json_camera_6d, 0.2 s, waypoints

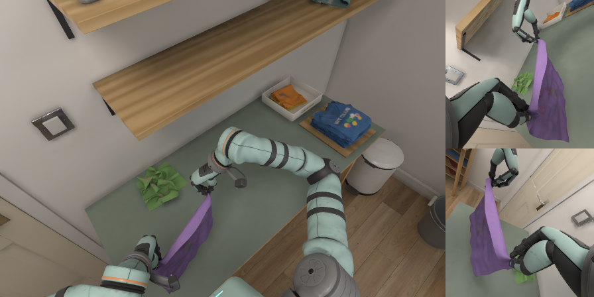R -51 123 737, 6 62 78, -99 12 -2, 0, tips 12 29 104, 19 39 104, 3 38 104. L -164 270 631, 6 62 78, 19 76 -62, 0, tips 12 -25 104, 18 -36 103, 4 -38 105. Base. Camera 1720, -7 -62 -78
{"right": {"position": [-0.051, 0.123, 0.737], "rotation": [0.104, 0.774, -0.625, -0.992, 0.122, -0.015], "gripper": 0.000, "thumb": [0.012, 0.029, 0.104], "index": [0.019, 0.039, 0.104], "middle": [0.003, 0.038, 0.104]}, "left": {"position": [-0.164, 0.270, 0.631], "rotation": [0.979, -0.190, 0.073, 0.193, 0.759, -0.622], "gripper": 0.000, "thumb": [0.012, -0.025, 0.104], "index": [0.018, -0.036, 0.103], "middle": [0.004, -0.038, 0.105]}, "base": [0.000, 0.000, 0.000]}

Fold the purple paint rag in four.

{"right": {"position": [-0.036, 0.115, 0.740], "rotation": [0.123, 0.773, -0.623, -0.990, 0.140, -0.022], "gripper": 0.000, "thumb": [0.014, 0.037, 0.101], "index": [0.017, 0.033, 0.101], "middle": [0.003, 0.037, 0.103]}, "left": {"position": [-0.146, 0.265, 0.631], "rotation": [0.976, -0.206, 0.077, 0.209, 0.757, -0.619], "gripper": 0.000, "thumb": [0.014, -0.037, 0.101], "index": [0.017, -0.032, 0.102], "middle": [0.004, -0.035, 0.103]}, "base": [0.000, 0.000, 0.000]}
